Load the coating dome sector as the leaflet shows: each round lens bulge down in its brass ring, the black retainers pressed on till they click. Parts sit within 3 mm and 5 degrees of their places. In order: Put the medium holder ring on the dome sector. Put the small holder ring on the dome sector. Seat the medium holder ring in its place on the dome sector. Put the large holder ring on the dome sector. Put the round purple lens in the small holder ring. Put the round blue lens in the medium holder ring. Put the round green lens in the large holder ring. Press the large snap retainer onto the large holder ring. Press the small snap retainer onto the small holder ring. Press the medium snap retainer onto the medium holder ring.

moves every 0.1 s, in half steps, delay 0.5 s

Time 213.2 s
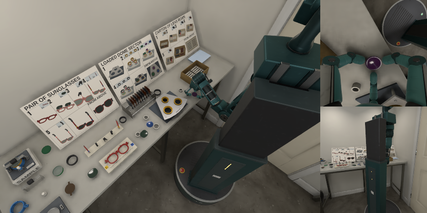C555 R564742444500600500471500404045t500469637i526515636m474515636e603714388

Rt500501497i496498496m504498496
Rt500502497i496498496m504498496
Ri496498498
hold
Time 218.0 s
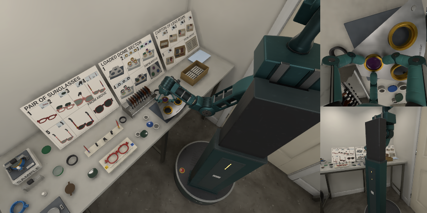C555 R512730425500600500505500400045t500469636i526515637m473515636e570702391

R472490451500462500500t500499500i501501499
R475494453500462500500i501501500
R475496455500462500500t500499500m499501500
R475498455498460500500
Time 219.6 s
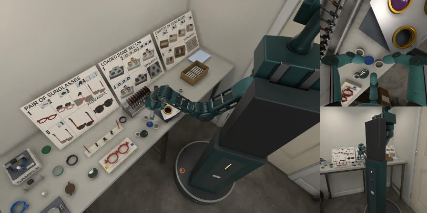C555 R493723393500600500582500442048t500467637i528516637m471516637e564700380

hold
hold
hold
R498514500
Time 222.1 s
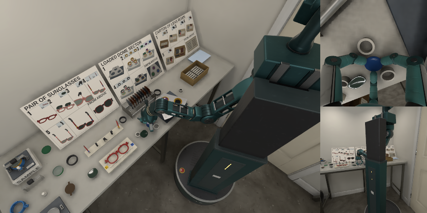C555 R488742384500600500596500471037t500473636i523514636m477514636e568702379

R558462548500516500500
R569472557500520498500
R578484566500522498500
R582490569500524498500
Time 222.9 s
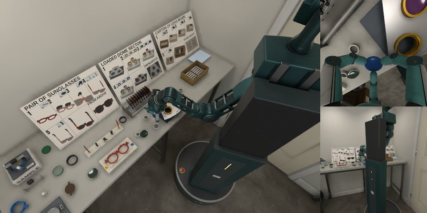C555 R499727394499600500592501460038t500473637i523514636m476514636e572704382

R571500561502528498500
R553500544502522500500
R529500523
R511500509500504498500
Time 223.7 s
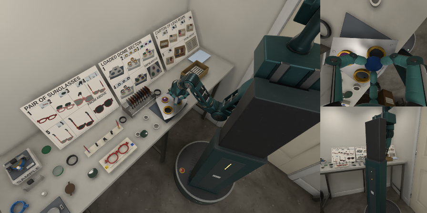C555 R532726420499600500569500428038t500473637i523514636m476514636e590711389

R500508498
R498514498
R498518498
R498518500
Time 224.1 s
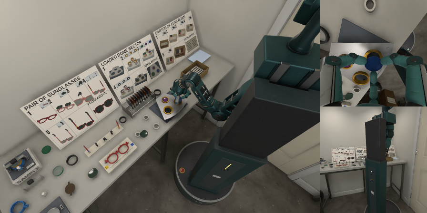C555 R533726421500600500568500427038t500473637i523514636m476514636e590711389

R500520500
R500518500t500503498i495498498m505498498
Rt500501499i498499499m502499499
Rt500499500i501500500m499500500
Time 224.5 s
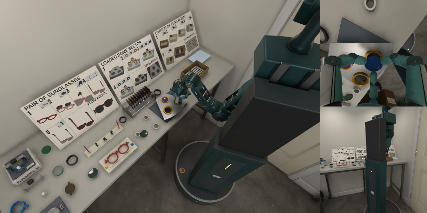C555 R533727421500600500568500427038t500473637i523514636m476514636e591712388

Rt500498500i501501500m499501500
Rt500497500i502501500m498501500
Rt500496500i504502500m496502500
hold
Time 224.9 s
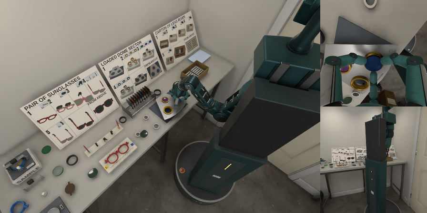C555 R532731421500600500568500427038t500473637i523514636m476514636e593712388

hold
hold
hold
R500496500
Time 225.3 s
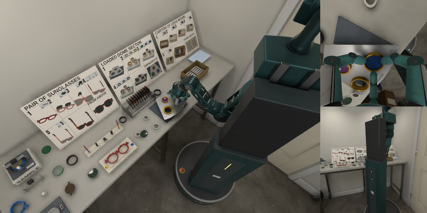C555 R532731421500600500568500427040t500471636i524514636m476514636e593712387

R500482500e502484500
R500466500e502466498
R500456500e504454498
R502462500e504460498
R502474500e502472498
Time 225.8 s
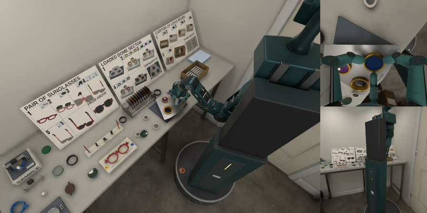C555 R532731421500600500568500427047t500468636i528516636m472516636e593712387

R500490500
hold
hold
R500498500
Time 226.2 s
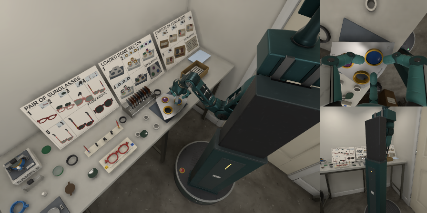C555 R532724421500600500568500427047t500468636i528516636m472516636e593707387

hold
R500492500
R500476502
R503456510500504500500
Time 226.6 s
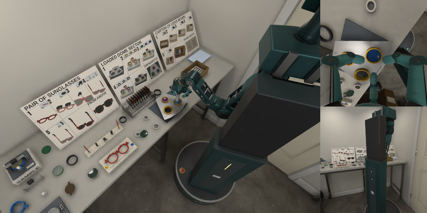C555 R532722421500600500568500427047t500468636i528516636m472516636e593703387

R507436525500508500500
R511432545500514500500
R515442567500520500500
R519462576500522500500
R518480570500520500500
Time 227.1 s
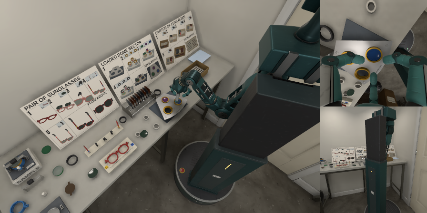C555 R532720421500600500568500427047t500468636i528516636m472516636e592703388

R512492551502514498500
R507498525502508498500
hold
hold
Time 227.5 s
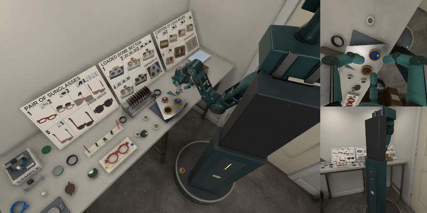C555 R534707430500600500561500421047t500468636i528516636m472516636e584699395

hold
B499500498
B496500492
B491500482
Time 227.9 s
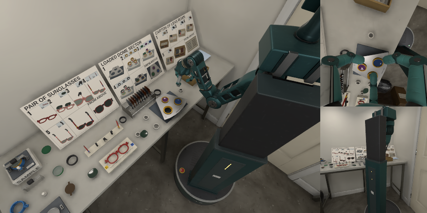C555 R537705441500600500552500415047t500468636i528516636m472516636e582697401

B485500471
R500498498 B480501461
B475501450
B470502442
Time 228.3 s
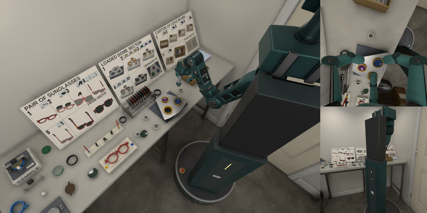C555 R537705441500600500552500415047t500468636i528516636m472516636e582697401

B466502436
B463502429
R500498498 B461503424
B459503419
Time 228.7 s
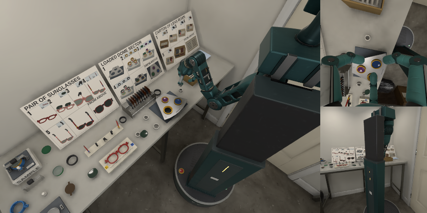C555 R542705441500600500545500411047t500468636i528516636m472516636e583697397

B458503417
B457503416
B458503416
B459503418
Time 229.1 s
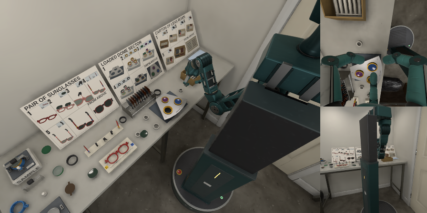C555 R552705439500600500529500404047t500468636i528516636m472516636e585697389

B461503423
B463503429
B467502436
B471502443
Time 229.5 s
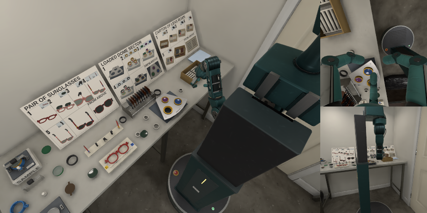C555 R566705433500600500505500400047t500468636i528516636m472516636e585697377

B475502452
B480501461
R500502502 B485501473
B491501483
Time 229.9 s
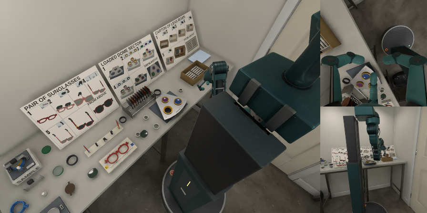C555 R577705426500600500483500402047t500468636i528516636m472516636e583697367

R500502502 B496501492
B494501500
B486501506
B474500513
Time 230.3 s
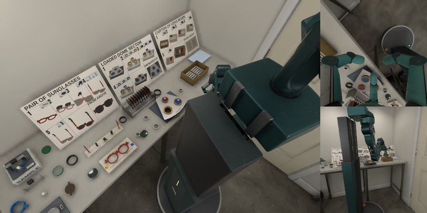C555 R582705419500600500468500405047t500468636i528516636m472516636e580697359

B464500521
R489496495 B454499526
B446499529
R496498498 B440498532
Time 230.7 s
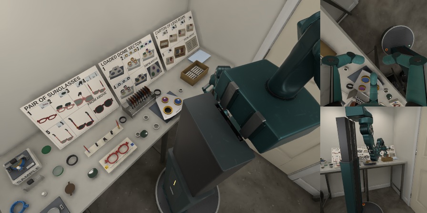C555 R583705418500600500466500406047t500468636i528516636m472516636e579697358

B435498534
B431498536
B428497537
B427497538
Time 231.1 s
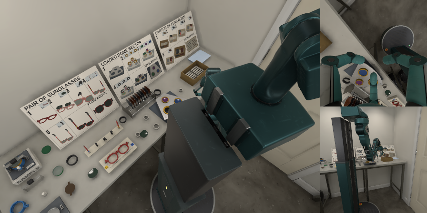C555 R566705414500600500470500405047t500468636i528516636m472516636e564697354

B429497536
B431497533
B436498531
B442498527
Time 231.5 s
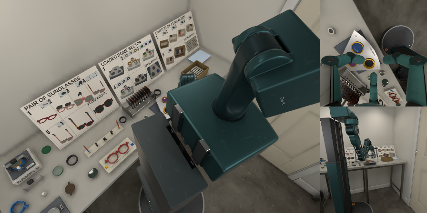C555 R533705403500600500478500402047t500468636i528516636m472516636e537697344

B449498524
B458498520
B467499514
R506502503 B477499508
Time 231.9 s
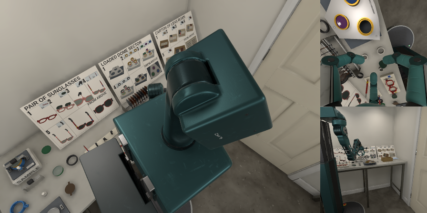C555 R496705388501600500488500401047t500468636i528516636m472516636e507697329

B488499504
B497499503
B501499507
B501499515
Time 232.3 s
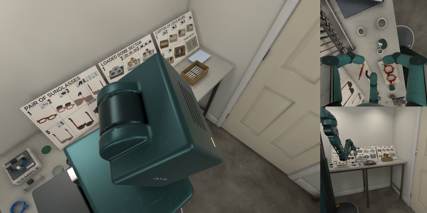C555 R470705374501600500496500400047t500468636i528516636m472516636e486697317

B500499524
R496498496 B500499531
B500499539
B500499546
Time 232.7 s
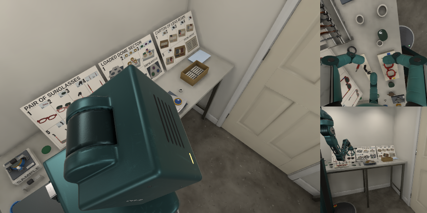C555 R464705370501600500498500400047t500468636i528516636m472516636e480697313

R500500502 B500499552
B500499558
B500499564
R498500498 B500499570
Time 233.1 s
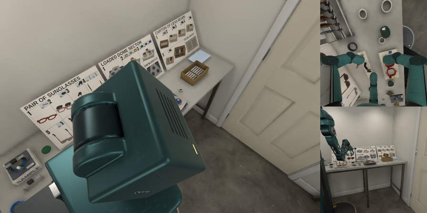C555 R458705369500600500503500400047t500468636i528516636m472516636e478697313

B500499574
B500499578
B501499581
R500500500 B501499585
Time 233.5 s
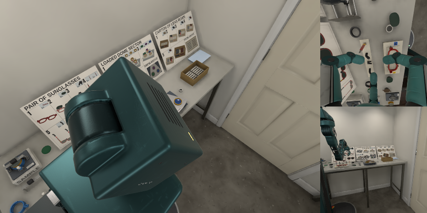C555 R443705365500600500518500402047t500468636i528516636m472516636e470697312

B501499587
B500499588
B500499589
B501499588
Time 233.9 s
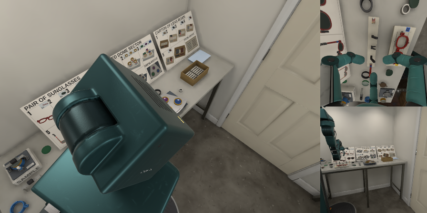C555 R423705355500600500538500407047t500468636i528516636m472516636e461697309

B501499587
B501499587
B501499585
B501499582
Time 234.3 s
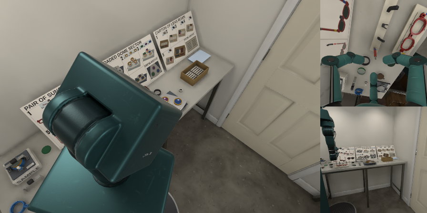C555 R403705339500600500559500419047t500468636i528516636m472516636e450697303

B501499578
B501499574
B501499569
B501499563
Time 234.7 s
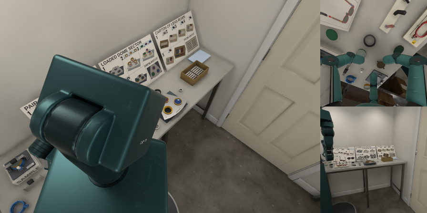C555 R386705317500600500577500437047t500468636i528516636m472516636e442697294

B501499558
B501499552
B500499545
R500500502 B500499537
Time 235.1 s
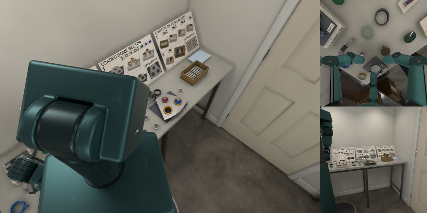C555 R377705295500600500590500456047t500468636i528516636m472516636e436697285

B501499530
B501499522
B501499516
R500500502
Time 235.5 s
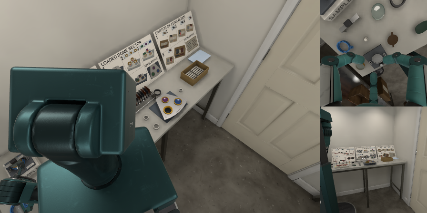C555 R373705277500600500596500472047t500468636i528516636m472516636e433697278

hold
hold
Rt500502501i500500502m500500501 B500500500
Rt500515508i499499509m498501510
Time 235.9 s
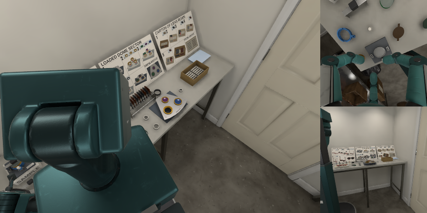C555 R373705267500600500598500481047t500468636i528516636m472516636e432697273

Rt500534510i493496519m508495520
Rt500550504i489493521m511493521
Rt500549492i488493515m509495515
Rm509495505
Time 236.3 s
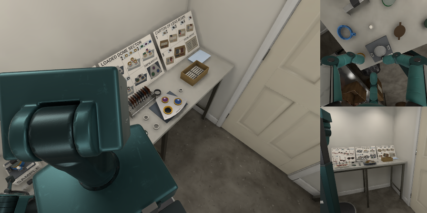C555 R373705266500600500598500482047t500468636i528516636m472516636e432697273

hold
Rt500504498m505497500
Rt500503498m503498500
R497500506500504500500t500503497
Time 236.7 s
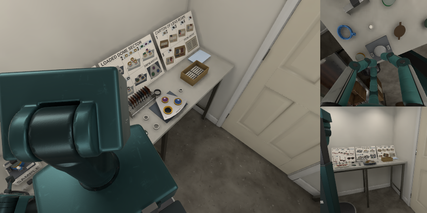C555 R373705266500600500598500482026t500510648i524514659m476514659e432697273

R489500525502512502500
R479500547505522506500t500501499
R471500566505530508500
R468500574505536509500
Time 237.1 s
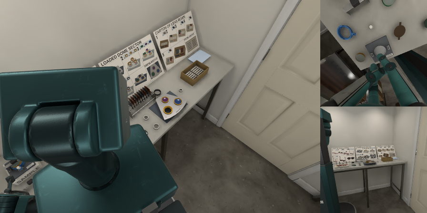C555 R373705266500600500598500482030t500532638i516509662m482510662e432697273

R466498576507538511500
R468500576507538511500
R468500574507538511500
R468500574508538513500
